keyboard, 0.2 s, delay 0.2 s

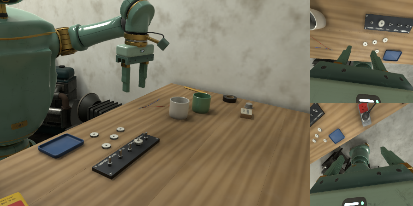R -388 98 521, 1 100 1, -74 1 -67, 110. L -47 225 732, -1 100 0, -63 0 -78, 58. Camera 375, 2 35 94, 100 -6 0

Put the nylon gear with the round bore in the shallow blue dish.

R> a8 f1 s8 e1 L> d6 f26 s34 x14
